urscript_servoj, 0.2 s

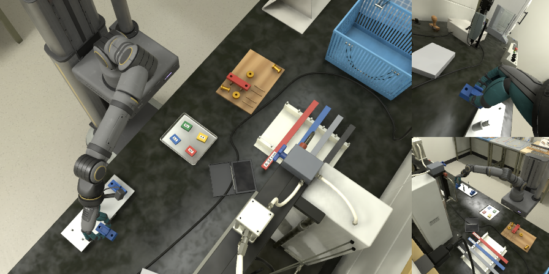R joints 7 47 -70 81 59 43 7, 433 -450 71, 33 4 -94, 9 -100 -1, 21, tips 13 21 105, 18 55 106, 4 55 105. Torso joints 519. Base. Camera 766 -411 1222, -23 29 -93, 79 61 0
servoj([0.1186, 0.8226, -1.2222, 1.4163, 1.0344, 0.7509, 0.1300])
rq_move(188)
set_thumb([0.013, 0.021, 0.105])
set_index([0.018, 0.055, 0.106])
set_middle([0.004, 0.055, 0.105])
set_torso([0.519])
set_base([0.000, 0.000, 0.0000])

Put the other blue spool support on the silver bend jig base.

servoj([0.1632, 0.9077, -1.2162, 1.3660, 1.0505, 0.7271, 0.2207])
rq_move(237)
set_thumb([0.013, 0.026, 0.104])
set_index([0.017, 0.051, 0.105])
set_middle([0.004, 0.054, 0.105])
